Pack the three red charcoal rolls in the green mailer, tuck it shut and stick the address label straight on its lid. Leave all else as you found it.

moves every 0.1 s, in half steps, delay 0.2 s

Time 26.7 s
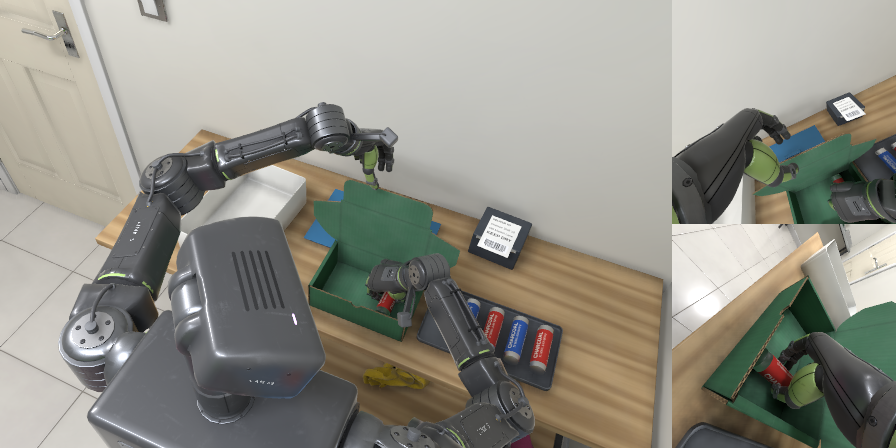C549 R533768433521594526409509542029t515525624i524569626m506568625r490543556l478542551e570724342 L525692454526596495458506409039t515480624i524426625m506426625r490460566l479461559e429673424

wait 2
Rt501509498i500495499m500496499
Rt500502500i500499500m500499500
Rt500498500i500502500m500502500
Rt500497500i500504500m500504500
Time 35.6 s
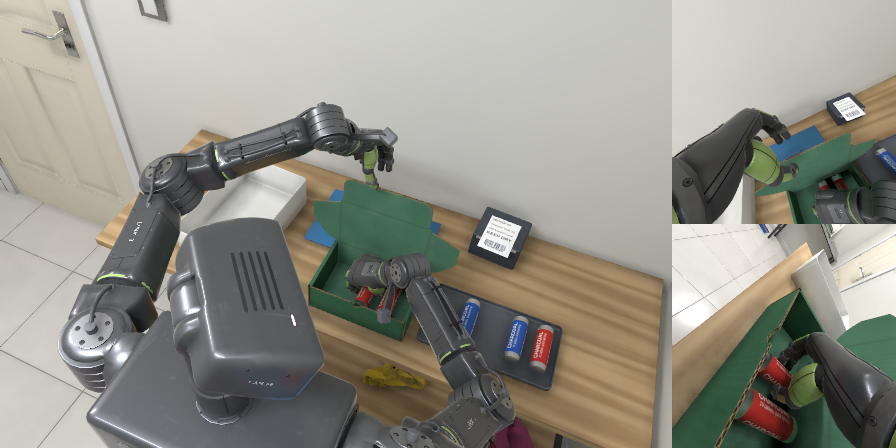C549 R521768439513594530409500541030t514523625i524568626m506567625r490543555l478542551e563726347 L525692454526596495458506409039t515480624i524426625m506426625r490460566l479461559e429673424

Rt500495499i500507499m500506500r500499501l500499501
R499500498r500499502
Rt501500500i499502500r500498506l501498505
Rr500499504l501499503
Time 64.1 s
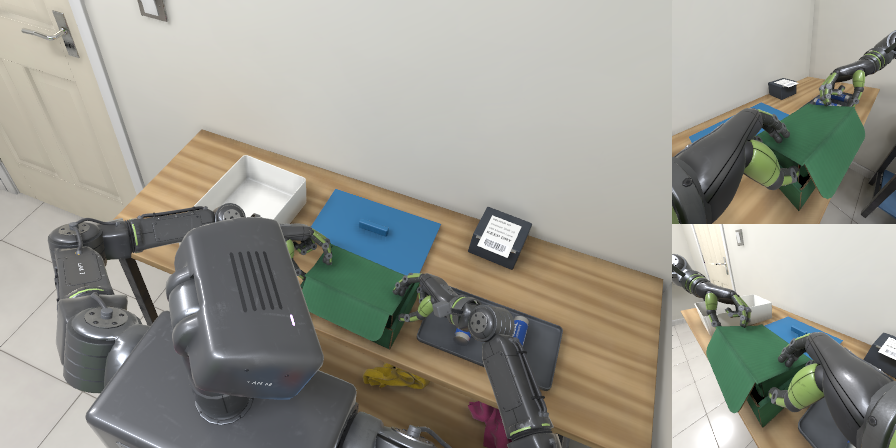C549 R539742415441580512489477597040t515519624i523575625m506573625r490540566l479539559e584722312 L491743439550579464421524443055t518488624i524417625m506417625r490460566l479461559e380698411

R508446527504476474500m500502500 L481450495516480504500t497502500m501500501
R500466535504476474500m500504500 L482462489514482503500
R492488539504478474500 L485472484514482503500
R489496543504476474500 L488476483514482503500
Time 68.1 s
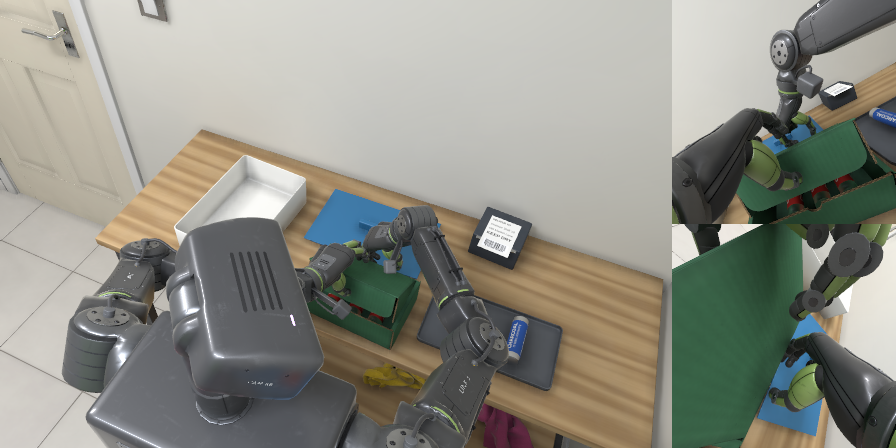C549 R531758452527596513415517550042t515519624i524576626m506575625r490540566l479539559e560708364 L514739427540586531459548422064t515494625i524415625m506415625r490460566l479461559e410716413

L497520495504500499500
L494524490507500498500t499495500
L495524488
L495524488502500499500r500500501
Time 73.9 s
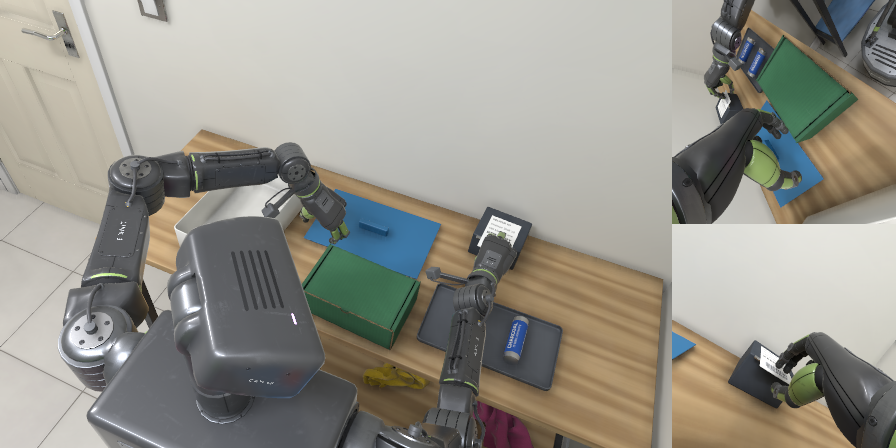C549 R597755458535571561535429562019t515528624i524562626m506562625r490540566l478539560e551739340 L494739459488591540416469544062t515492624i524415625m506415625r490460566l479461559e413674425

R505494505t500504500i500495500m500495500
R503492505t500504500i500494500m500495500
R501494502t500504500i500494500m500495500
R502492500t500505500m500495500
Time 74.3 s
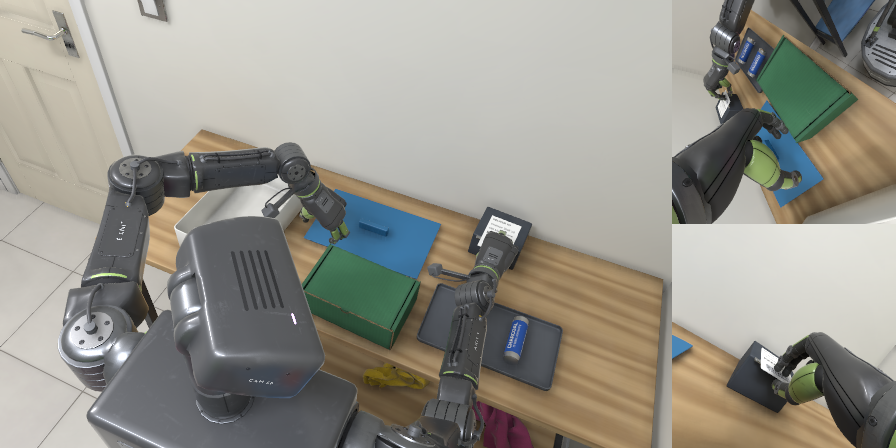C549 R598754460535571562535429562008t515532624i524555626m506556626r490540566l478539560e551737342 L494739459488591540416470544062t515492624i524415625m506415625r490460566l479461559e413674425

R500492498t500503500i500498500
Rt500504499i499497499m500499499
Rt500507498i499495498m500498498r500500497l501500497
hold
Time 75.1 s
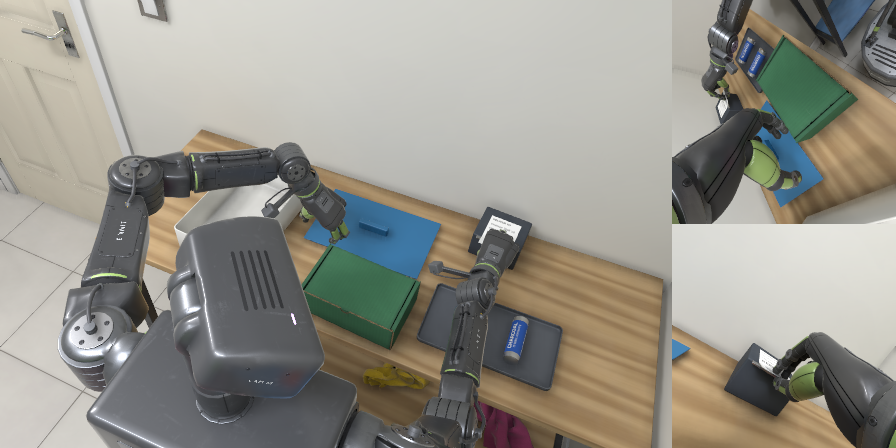C549 R598751461535571562535429562000t516537624i524551626m506551625r490540561l479539556e552737342 L494739459488591540416470544062t515492624i524415625m506415625r490460566l479461559e413674425

R505432505l500501498 L499496498
R506420508
R504414509i499497499r499501498l500501498
R494412509
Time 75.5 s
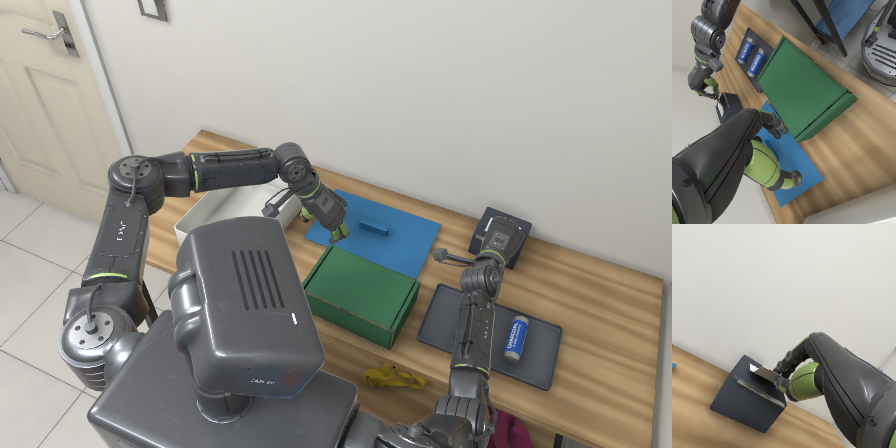C549 R599739462535571562535429562000t515537624i523549625m506550625r490540559l479540554e558733343 L494739459488591540416469544062t515492624i524415625m506415625r490460566l479461559e413674425

R476418504
R442442492t501506498m500498499r500502499e497500503
R411468478
R396484470500498500500
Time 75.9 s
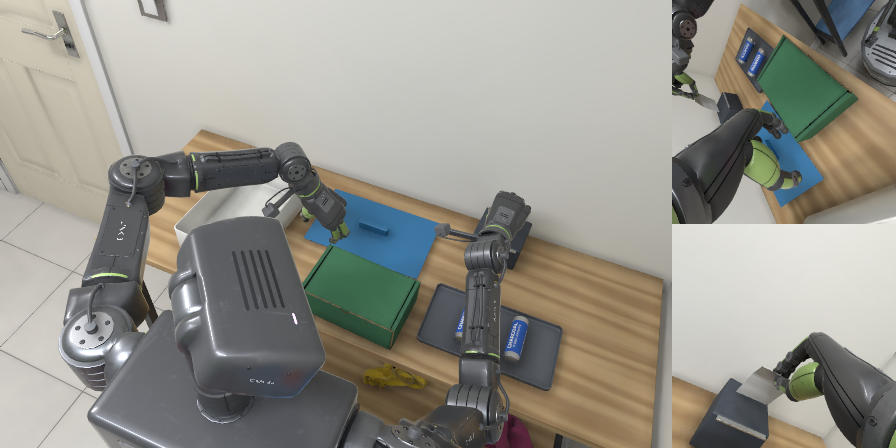C549 R593723463534571562534429562000t515538624i523549625m506550625r490541557l478541552e561729345 L495739459488591540416469544062t515492624i524415625m506415625r490460566l479461559e413674425

R394488470
R397492466e474524487
R398496464500500498500e483518486
R400500461e489514485
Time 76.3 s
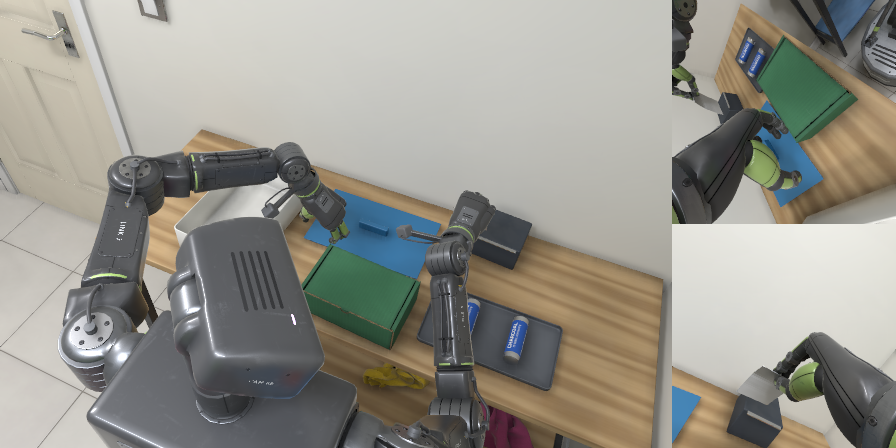C549 R571721457534571562534429562000t515538624i523549625m507550625r490543557l478541552e553736342 L494739459488591540416470544062t515492624i524415625m506415625r490460566l479461559e413674425

R401502459e493510488
R404506456e494508490
R402508453500498500500e496506493
R403512451e497504497
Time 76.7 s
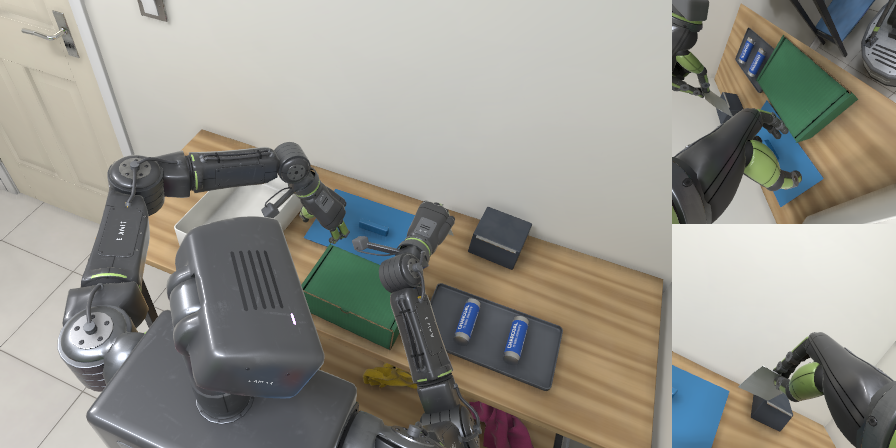C549 R549721449534570562534429562000t515538624i523549625m507550625r490543557l478541552e551739339 L494739459488591540416470544062t515492624i524415625m506415625r490460566l479461559e413674425

R405512450e487506501
R407514450e469514501
R407514452
R420510458500498500500
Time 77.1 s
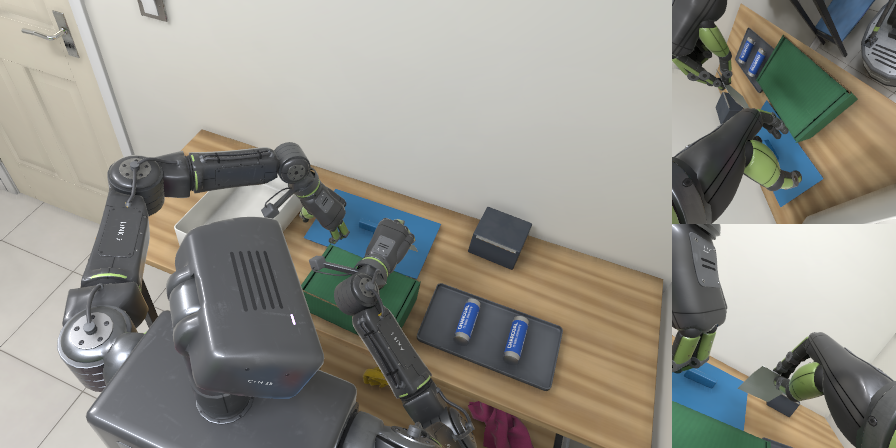C549 R528724439534570563533429562000t515538624i523549625m507550625r490543557l478541552e547741338 L494739459488591540416470544062t515492624i524415625m506415625r490460566l479461559e413674425

R436506466
R465504481
R489500493
hold
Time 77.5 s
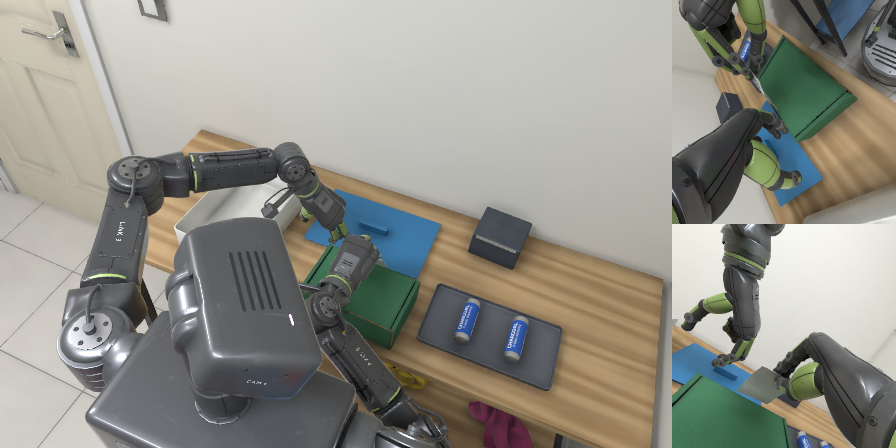C549 R514726432533570563533429562000t515538624i523549625m507550625r490543557l478541552e539745337 L494739459488591540416470544062t515492624i524415625m506415625r490460566l479461559e413674425

hold
hold
hold
R503512497501502502500
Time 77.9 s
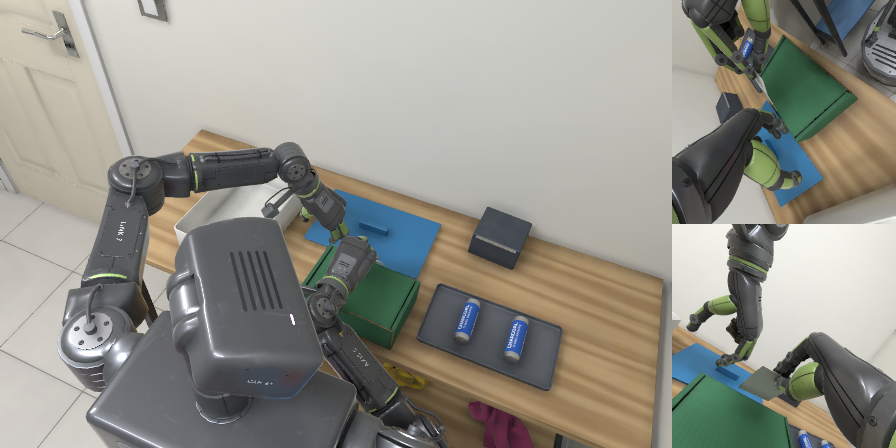C549 R515727432533571563533429562000t515538624i523549625m507550625r490543557l478541552e539745337 L494739459488591540416470544062t515492624i524415625m506415625r490460566l479461559e413674425

R507526496504506507500
R507528496
R503522497
R499518496
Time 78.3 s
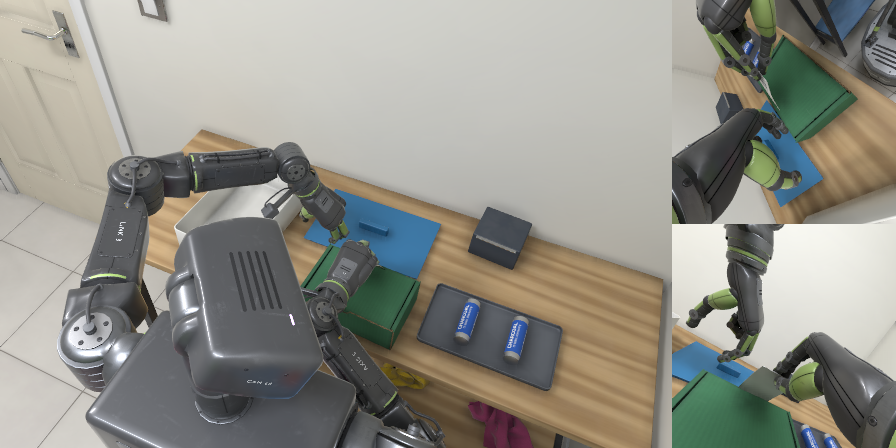C549 R516731432532570563537429560000t515538624i523549625m507550625r490543557l478541552e538746334 L494739459488591540416470544062t515492624i524415625m506415625r490460566l479461559e413674425

R498516493e506500493 L503498497
R495518486t502507498i500498499e506502491 L515502491
R494522482 L527508484
R490528475 L539514477500502502500e538504503
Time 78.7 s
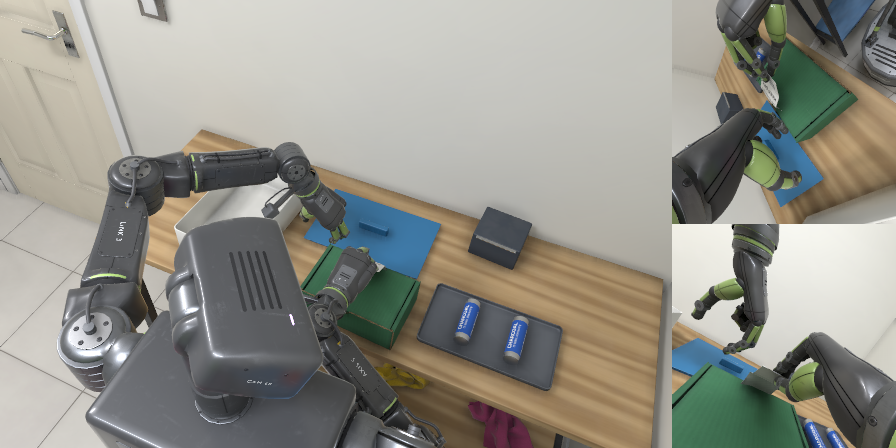C549 R515735431533570563537429560000t515537624i523549625m507550625r490543557l478541552e539747332 L495739459488591539415470544062t515492624i524415625m506415625r490460566l479461559e414674425

R488534472t501507498i499497499 L548514473e543504502
R490536475 L553514470e547506501
R493536480 L550518471e548506499
R494528484e500506492 L546516474e542508498
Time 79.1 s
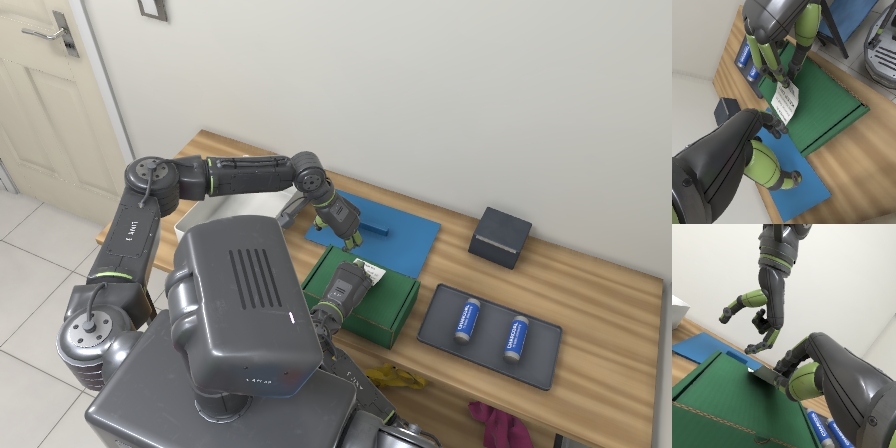C549 R512744426532570563537429560000t516538624i524550625m507550625r490543557l478541552e539749326 L506744453487591539416469545062t515492624i524415625m506415625r490460566l479461559e422675425

R495522486e499506487 L541516477
R496516491 L533516483
R498512493 L524516485
R497504495 L520516486
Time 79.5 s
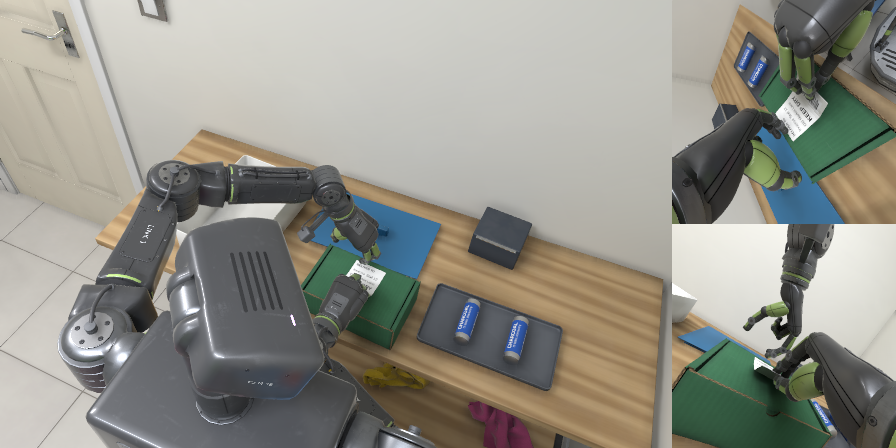C549 R511748424532571563537429560000t516538624i524550625m507550625r490543557l478541552e538750324 L513747449487591539416469545062t515492624i524415625m506415625r490460566l479461559e430677424

R499500496 L517514488
L508514494
L501514496
hold
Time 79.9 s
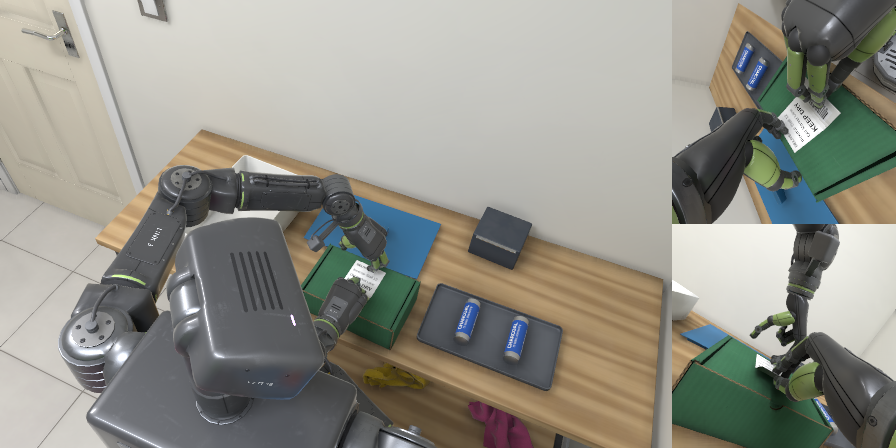C549 R511749423532571563537429560000t516538624i524550625m507550625r490543557l478541552e538751323 L517750447488591539416469545061t515492624i524417625m506415625r490460566l479461559e433679424

Li501496501
L496510501i501495501
Li501494501
Rt500505499i499497499 Li501493501
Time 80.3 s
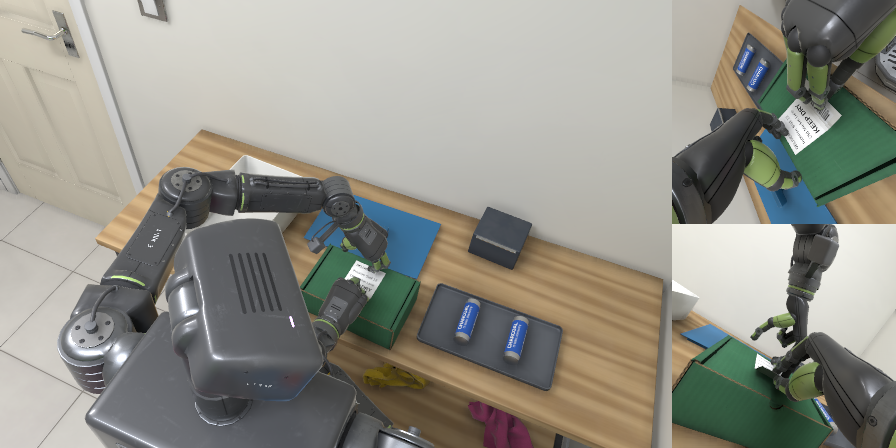C549 R511749423532571563537429560000t516538624i524550625m507550625r490543557l478541552e538751323 L517750447489591539416471545060t515492624i523419625m506415625r490460566l479461559e433680424

Rt500502500i500499500m500499500 Li501492500
Rt500499500i500501500m500501500 Li501491500
Rt500497500i500504500m500503500 Li502490500
Rt500495500i500503500m500506500
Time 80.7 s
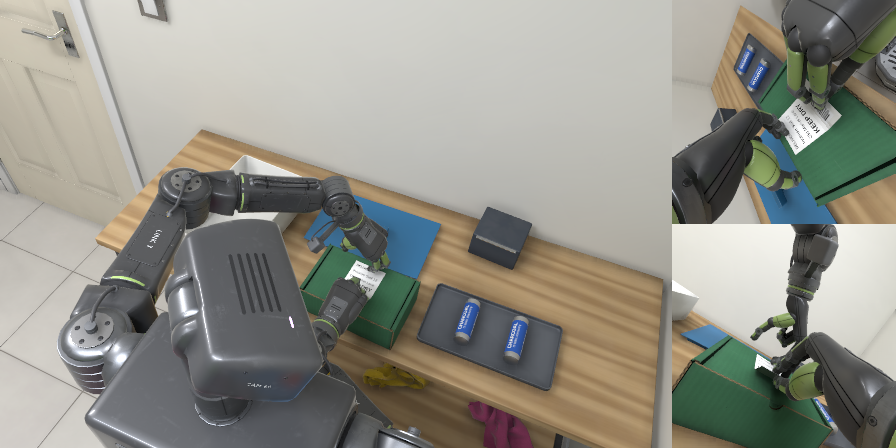C549 R511749423532571563537429560000t516536624i524549625m507551625r490543557l478541552e538751323 L517750447489591539416471545060t515492624i523418625m506415625r490460566l479461559e433680424

Rt500490499i501512499m500512500r500500503l500499503 Li502489500
Rt499490500i501515501r500500504l500499504
Rt499491499r500500504l500499503 Li501488500
Rt499494500i500506500r500498506 Li501487499
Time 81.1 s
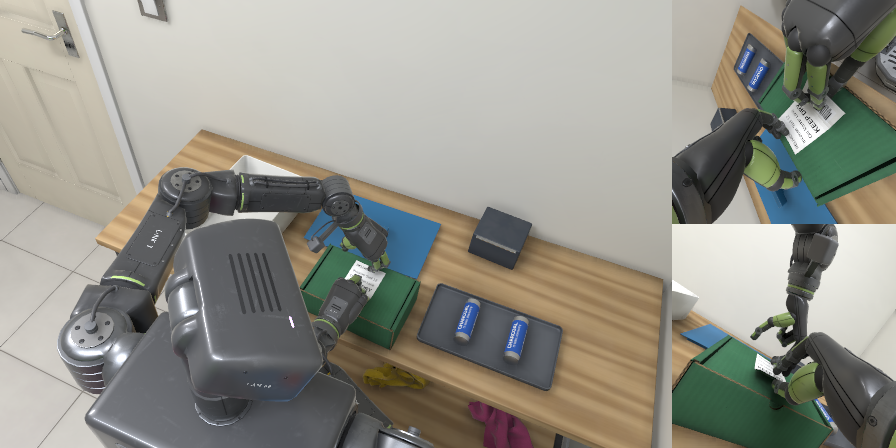C549 R511749424533571563537429560016t516528624i524557625m507561625r490542560l478540555e538750323 L517750447489592539416471545060t515492624i524418625m506415625r490460566l479461559e433680424

Rt499496500r500498504l501500502
Rr500498503 Li501487499
R497494495t499498500 Li502487500
R497492495t499500500r500500501l500500502 Li502486500
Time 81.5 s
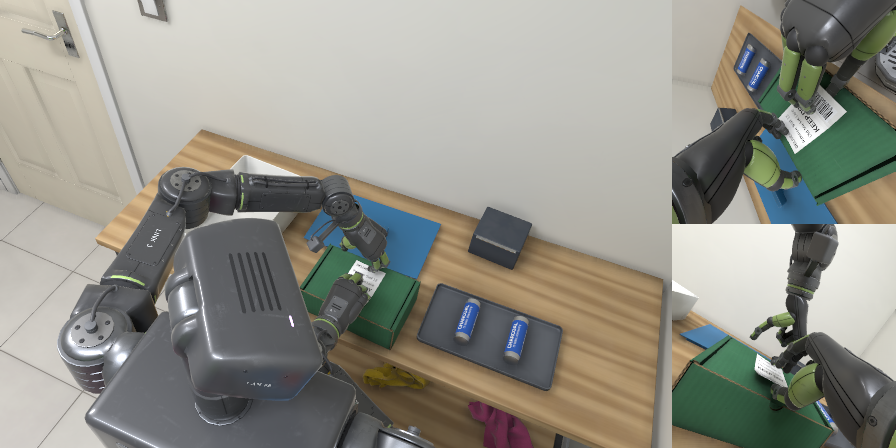C549 R511749423533570563537429560025t515524624i524563625m507563625r490540565l479540557e538750323 L517750447489591539416471545061t515492624i523417625m506415625r490460566l479461559e433680424

R494492490t500504500
R492492482t500507500 Li502486499
R491494477
R491496477 Li501486499
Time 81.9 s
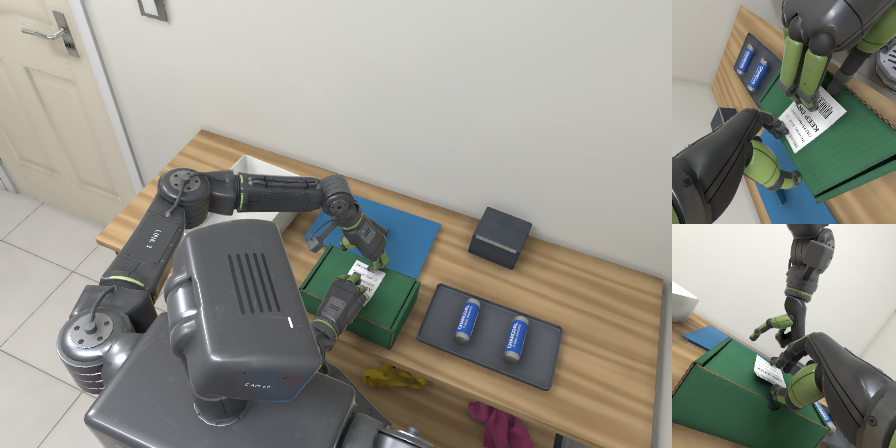C549 R510748421532571563537429560022t515526624i524563625m507563625r490540566l478540559e538751322 L517750447489591539416471545061t515492624i524416626m506415625r490460566l479461559e433680424

R494496484 Li501485499
hold
hold
Li502485498
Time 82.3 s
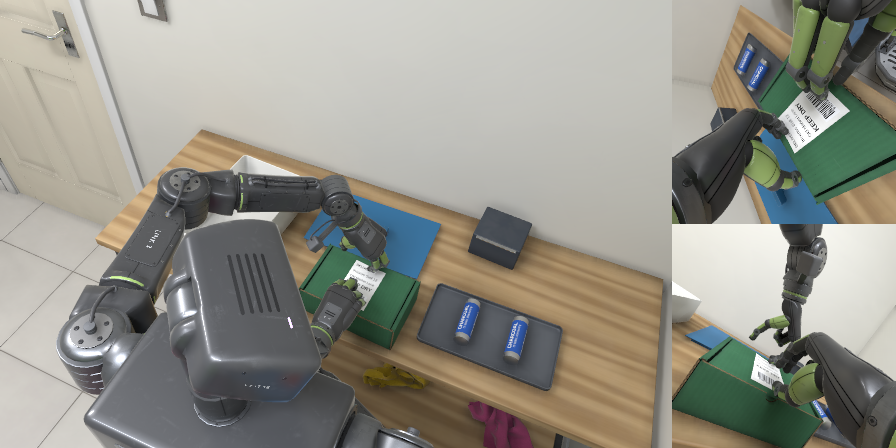C549 R508747418533571563537429560019t515530624i524563625m507563625r490540566l478540559e537752321 L517750447489591539416471545061t515492624i523416626m506415625r490460566l479461559e433680424

Li502484498
hold
R502500499
R504500499
Li502484499
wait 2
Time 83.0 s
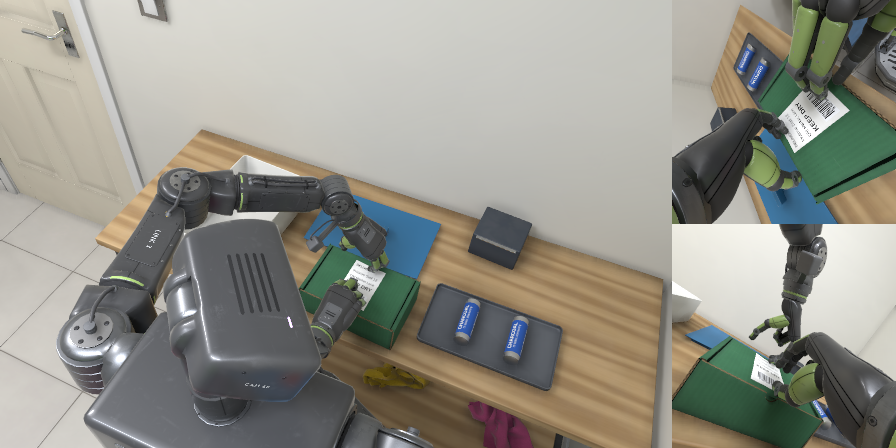C549 R508747418533571563537429560019t515530624i524563625m507563625r490540566l478540559e537751320 L517750447489591539416471545061t515492624i524415625m506415625r490460566l479461559e433680424

R491500477
R479502458 Li502484499
R477514451e495506470
R482528456e501504471 Li501483499
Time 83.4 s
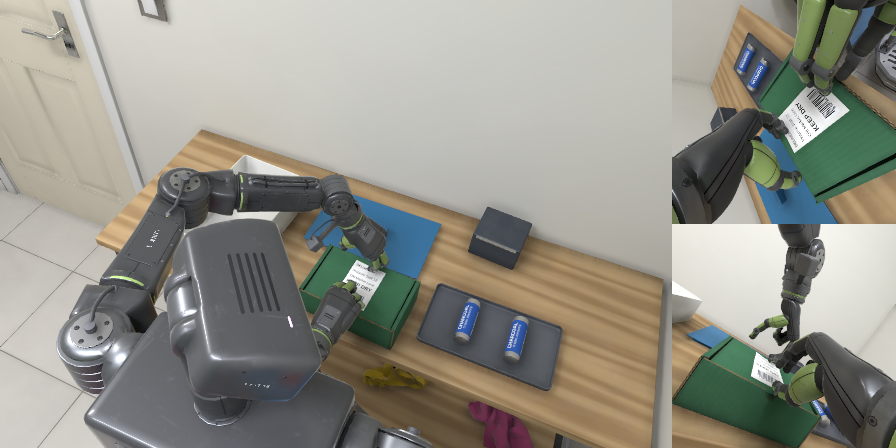C549 R506748414533571563537429560019t515530624i524563625m507563625r490540566l478540559e536752318 L517750447489591539416471545061t515492624i524415625m506415625r490460566l479461559e433680424

R491550471
R497562487
R504556501 L497510489
R506540508 L488506481
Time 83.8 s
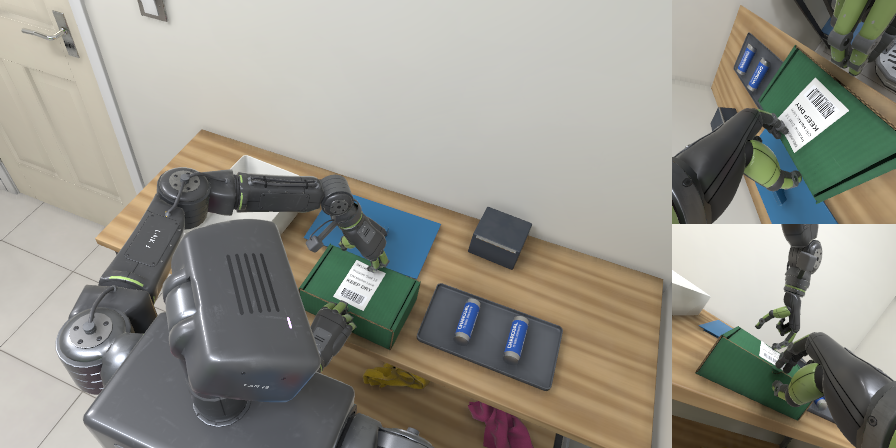C549 R503757408533570563537429560019t515530624i524563625m507563625r490540566l478540559e536753312 L517750447489591539416471545062t515492624i523415626m506415625r490460566l479461559e433680424

R506520508 L483506469i503485498
L479508460i504490498
R499498498 L477508453i504494499e481484503
L475508451i504496499e483484504
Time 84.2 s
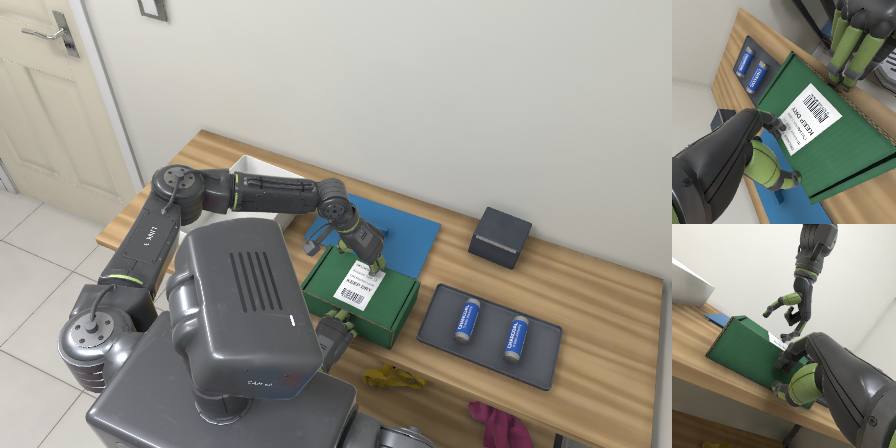C549 R504763410533571563537429560019t515530624i524563625m507563625r490540566l478540559e536753312 L514750443489591539415471545066t515492624i522407625m506415625r490460566l479461559e429678424

L477508451i505498499
L478508454i505499499
L479506460i504500500
L478506464i503501500
